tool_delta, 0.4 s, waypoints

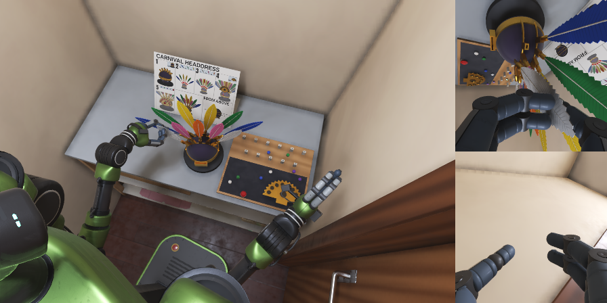R 279 671 237, 51 -71 49, -51 -71 -49, 38, tips 0 -28 145, 12 27 147, -12 27 147. L -239 932 502, 67 66 34, -20 -28 94, 0, tips 0 24 147, 12 14 123, -12 14 123. Base. Camera 2022, 0 91 42, 100 0 0

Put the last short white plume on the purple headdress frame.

R500500500501500501499t500500500i500500499m500499499 L543525495491492492500t500494499i500502500m500501499 B500500500
